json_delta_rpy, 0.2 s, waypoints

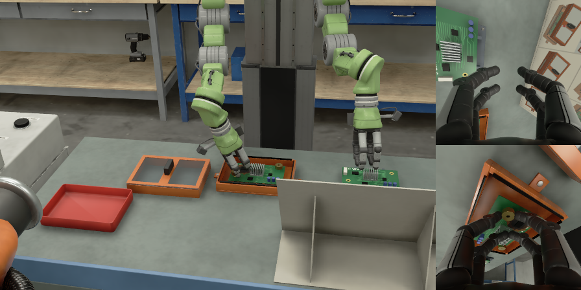R 488 -48 48, -19 29 -94, -84 -54 0, 18, tips 19 -17 147, 18 17 146, -18 7 143, -18 -7 143. L 556 308 136, 35 8 -93, 92 15 36, 28, tips 18 22 147, 18 -22 147, -18 -22 147, -18 22 147. Base. Camera 1821 212 917, -84 -20 -50, -21 98 -5

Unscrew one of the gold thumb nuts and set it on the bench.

{"right": {"position": {"x": -0.3, "y": -0.2, "z": 3.3}, "grip": 0.16, "thumb": {"thumb_x": 0.0, "thumb_y": -1.0, "thumb_z": 0.0}, "index": {"index_x": 0.0, "index_y": 2.0, "index_z": 0.0}, "middle": {"middle_x": 0.0, "middle_y": 2.0, "middle_z": 0.0}, "ring": {"ring_x": 0.0, "ring_y": -2.0, "ring_z": 0.0}}, "left": {"grip": 0.22, "index": {"index_x": 0.0, "index_y": 0.8, "index_z": -0.1}, "ring": {"ring_x": 0.0, "ring_y": 0.1, "ring_z": 0.1}}}
